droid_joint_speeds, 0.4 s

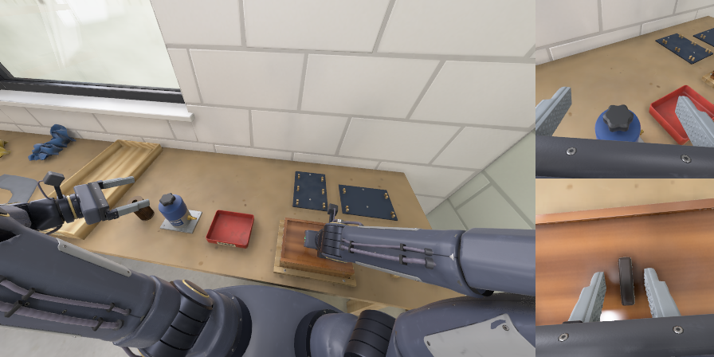R joints -53 13 -23 143 -63 27 86, 324 -120 85, 41 -1 -91, -2 -100 0, 40. L joints 68 4 -4 104 57 89 49, 325 448 252, 75 -55 -36, -60 -80 -3, 110. Torso joints 498. Base. Camera 50 13 671, 67 10 -74, 14 -99 0

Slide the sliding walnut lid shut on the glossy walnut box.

[0.02, -0.58, 0.17, -0.21, 0.67, 0.65, -0.82, 0.63, 0.00, 0.00, 0.00, 0.00, 0.00, 0.00, 0.00, 0.00, 0.000, 0.000, 0.000, 0.000]
